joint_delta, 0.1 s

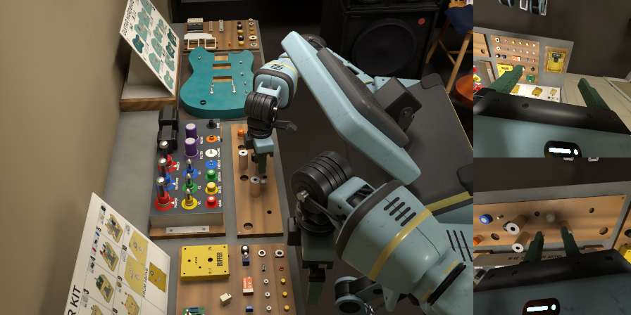R joints 127 60 -92 129 -86 91 -126, 406 -253 90, 0 0 -100, -25 97 0, 36. L joints 34 129 38 118 143 -98 45, 315 295 361, 0 0 -100, 0 100 0, 110. Torso joints 341. Base. Camera 404 811 1081, 5 -74 -67, -100 -5 -2

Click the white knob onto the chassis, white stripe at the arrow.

R490519499519494493450500 L500500500500499500500500 B500500500
